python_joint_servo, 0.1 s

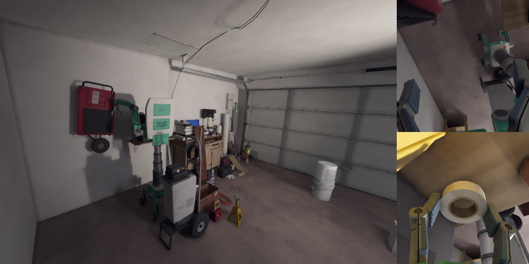R joints 94 31 81 93 104 79 -75, 511 -145 45, -14 14 -98, -71 -70 0, 60. L joints 156 -9 -39 64 22 -101 -30, 481 402 480, 0 0 -100, 0 -100 0, 116. Torso joints 412. Base. Camera -1967 1043 711, 71 -68 -20, -69 -73 4
right.servo_j([1.645, 0.550, 1.405, 1.624, 1.817, 1.383, -1.315])
right.gripper.move(0.060)
left.servo_j([2.728, -0.161, -0.684, 1.124, 0.387, -1.764, -0.526])
left.gripper.move(0.116)
torso.move(0.412)
base.move(0.000, 0.000, 0.000)

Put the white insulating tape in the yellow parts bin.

right.servo_j([1.712, 0.552, 1.435, 1.616, 1.878, 1.451, -1.316])
right.gripper.move(0.052)
